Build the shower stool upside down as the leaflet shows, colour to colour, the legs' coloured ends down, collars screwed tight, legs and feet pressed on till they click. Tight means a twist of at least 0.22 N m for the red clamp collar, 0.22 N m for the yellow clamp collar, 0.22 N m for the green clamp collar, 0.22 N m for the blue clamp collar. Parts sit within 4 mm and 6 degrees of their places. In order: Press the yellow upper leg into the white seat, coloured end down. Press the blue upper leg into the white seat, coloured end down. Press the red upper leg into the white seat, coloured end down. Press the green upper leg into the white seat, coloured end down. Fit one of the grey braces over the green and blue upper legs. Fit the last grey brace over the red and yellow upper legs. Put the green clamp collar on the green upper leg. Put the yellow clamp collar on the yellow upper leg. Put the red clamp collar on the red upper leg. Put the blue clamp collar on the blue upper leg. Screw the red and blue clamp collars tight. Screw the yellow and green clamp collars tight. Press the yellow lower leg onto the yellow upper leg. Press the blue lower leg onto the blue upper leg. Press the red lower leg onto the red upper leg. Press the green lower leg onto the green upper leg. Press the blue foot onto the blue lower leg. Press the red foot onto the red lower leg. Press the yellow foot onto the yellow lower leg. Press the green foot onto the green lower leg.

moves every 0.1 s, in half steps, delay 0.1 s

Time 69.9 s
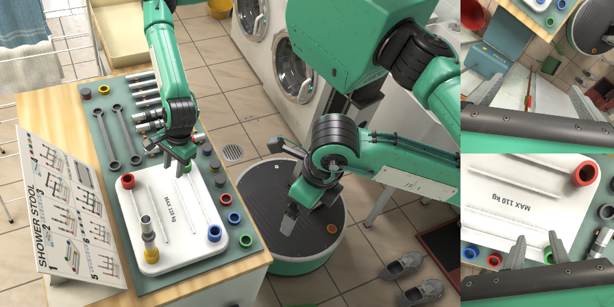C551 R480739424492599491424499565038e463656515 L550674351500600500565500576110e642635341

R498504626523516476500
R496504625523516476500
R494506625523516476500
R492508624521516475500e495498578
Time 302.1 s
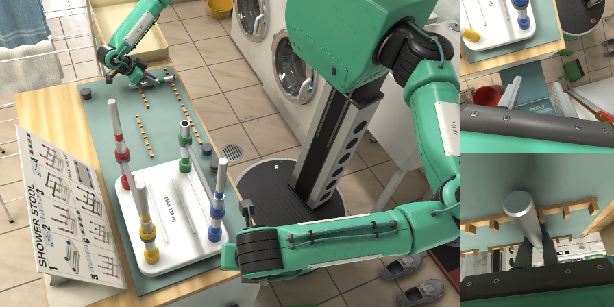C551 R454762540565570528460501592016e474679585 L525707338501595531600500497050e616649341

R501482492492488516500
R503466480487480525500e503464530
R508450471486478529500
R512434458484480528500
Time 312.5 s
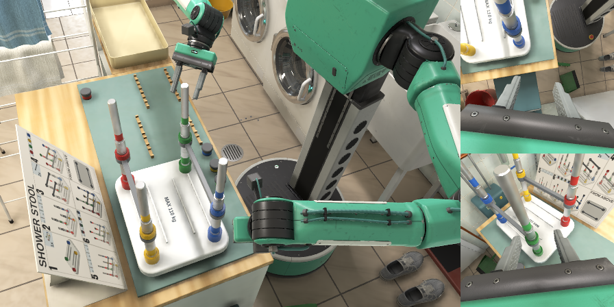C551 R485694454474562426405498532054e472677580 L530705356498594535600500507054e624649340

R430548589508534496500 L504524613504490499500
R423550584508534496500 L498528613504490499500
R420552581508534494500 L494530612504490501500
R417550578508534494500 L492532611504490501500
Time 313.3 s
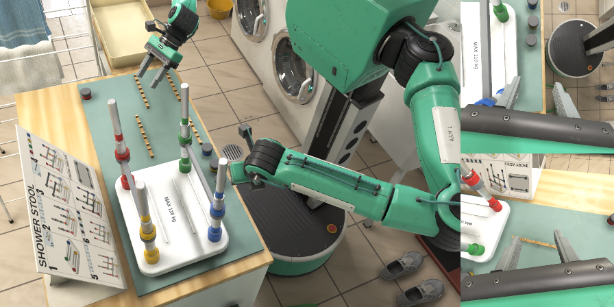C551 R452714486449572453431499573054e483669605 L528718402491591540598500522054e618655341

R409546565504534493500 L477536606504490501500
R410546563505534491500 L475538606504490501500
R408546560505534491500 L474540603504488501500
R407546558504534493500 L472542602506488502500
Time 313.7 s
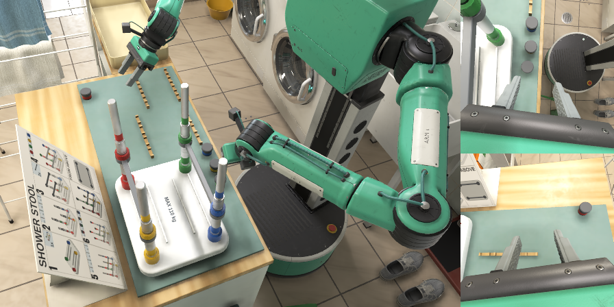C551 R432725499444577469451499587054e485669607 L523726425487590541596500529054e604662344

R408546556504534493500 L469544599506490502500e422540539
R407544551503532492500 L463544597503490503500
R404546546503532491500 L459546592503490503500
R404548540501534490500 L456550587504490501500
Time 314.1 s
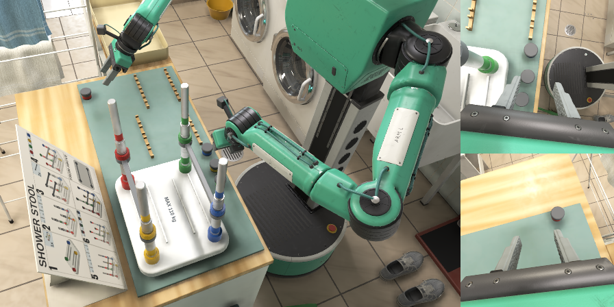C551 R412735511443581484473500596054e483672603 L515735446483589543593500536054e588670352

R415544533501534492500 L454548573503490503500
R430540527501534492500 L460544558503488503500
R448530518501534492500 L469536542503488503500
R463522511501534492500 L477526526505490504500
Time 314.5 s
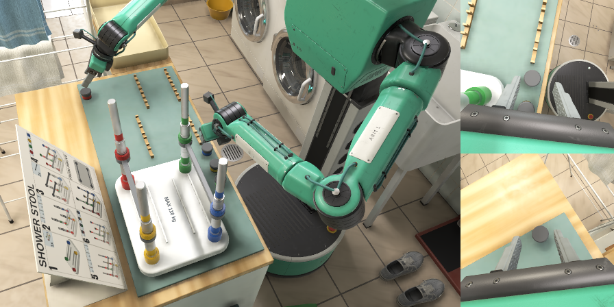C551 R394745517447585498497500600054e479678594 L506745460479588544590500543054e576680363

R481512506500524494500 L485516514503492503500
R493502502501512498500
hold
hold
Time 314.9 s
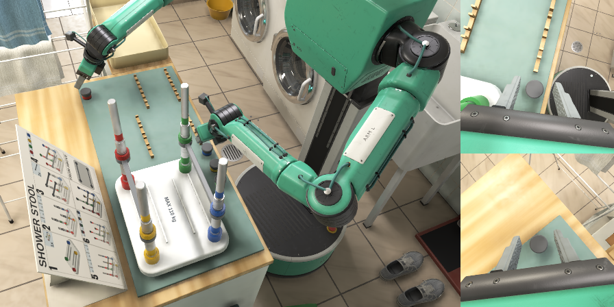C551 R390747518451587506512500599054e476682586 L503748463476586544588500547054e574685367

hold
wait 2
R503498497 L504500495
hold
hold
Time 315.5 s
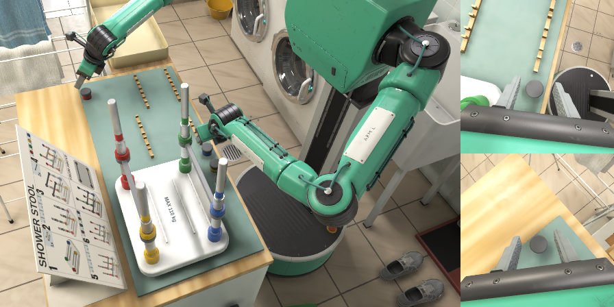C551 R390747518450587506511500599054e476682586 L503748463476586544588501547054e574685367

R503496499
L503498499
hold
R503524499 L502526501
R506562496499500497500 L501564503502500501500e501528515
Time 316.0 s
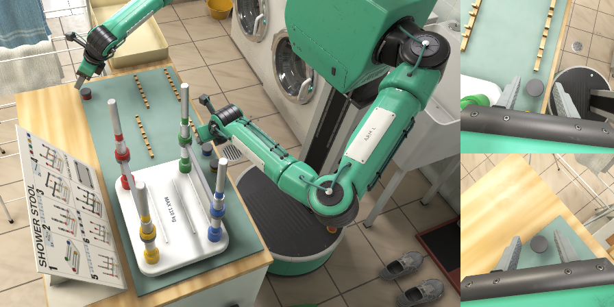C551 R390747518450587506511500599054e476682586 L503749462476586544588501547054e574685366

R508576496 L503576503
R505558497 L502560501
R504532499 L502532501
hold
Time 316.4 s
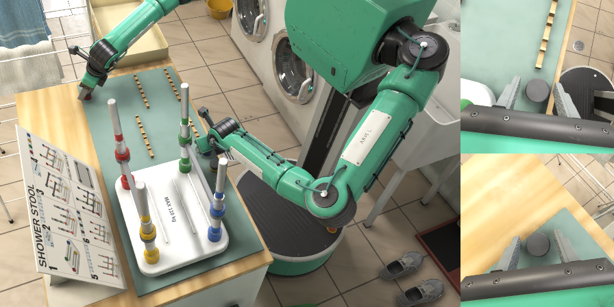C551 R391761517452587505511500599054e477687582 L503762463476586545588500547054e575690369

hold
hold
R502496501500500500460 L503498499500500500460
R500496500500500500460 L503498499500500500460
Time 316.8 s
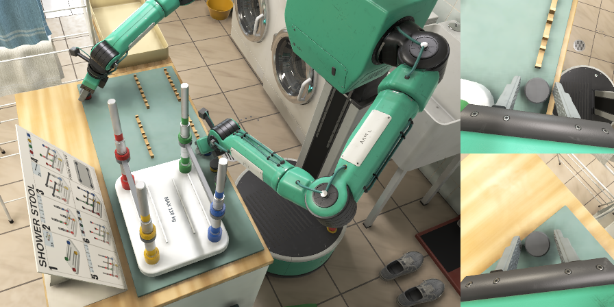C551 R391762517451587505511500599054e477688582 L503763463476586545588500547054e575691370

R503496499499500502460 L503498499500500500460
R503496499 L503498499500500500490
L503498499500500500490
L502498501500500500490
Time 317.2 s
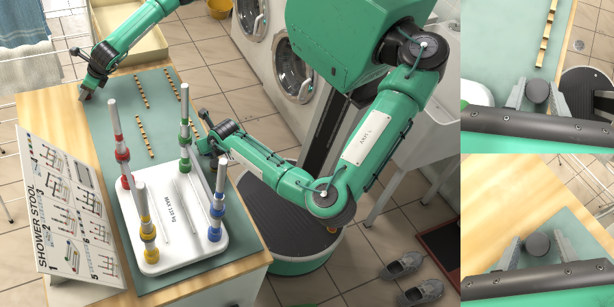C551 R391762517451587505511501599049e477688582 L503763463476586545588500547036e575691370

R503498499502500501490
R503498499502500501490
R504496499500500500490
R506488496500496500490 L505488497499492502500
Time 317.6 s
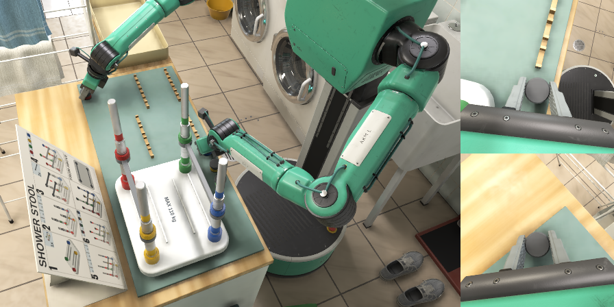C551 R390762517451587506511500599037e477688582 L503763463476586545588500547036e575691370

R508474490500490500500 L508476496499480502500
R511456480500486500500 L511460491500472500500
R518442472500484500500 L515448488500470500500
R523428461500484500500 L517436480500470500500
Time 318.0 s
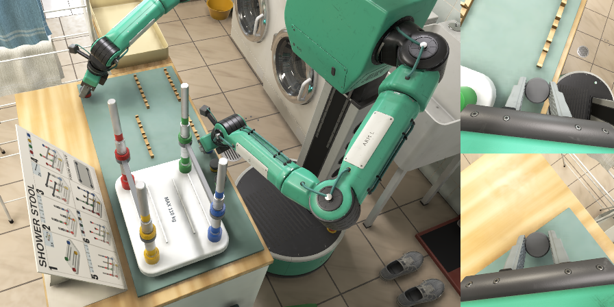C551 R392756515451587502504500600036e477686584 L504757462470586541580500559036e577692368

R528416453500484500500 L520426477500470500500
R532410443500484500500 L521416469500470500500
R536412436500486500500 L521410463500470500500
R537414434500486500500 L518410458500470500500
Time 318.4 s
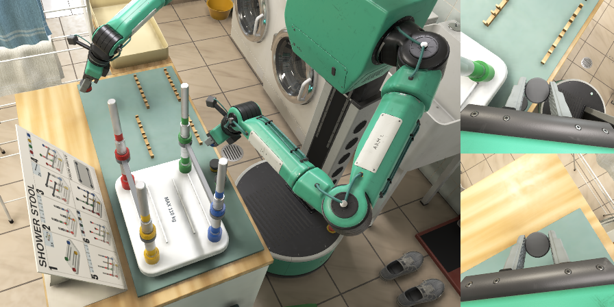C551 R398739505451587496493500600036e475680585 L507742456461586533566500576036e583689363

R537416432500486500500 L518412453500470500500
R537418432500484500500 L516414451500472500500e518458470
R540418431500484500500 L513414448500472500500e518454470
R540420431500486500500 L512416445500470500500e518452472
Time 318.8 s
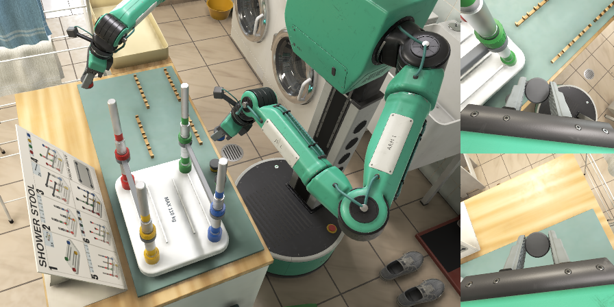C551 R405722491451587491482500598036e472677581 L510723446455586525548500588036e587682357

R540420431500486500500 L513416443500470500500e519456475
R540420429500484500500 L511416441500470500500
R540420429500484500500 L509418440500470500500
R541422427500486500500 L508418439500470500500
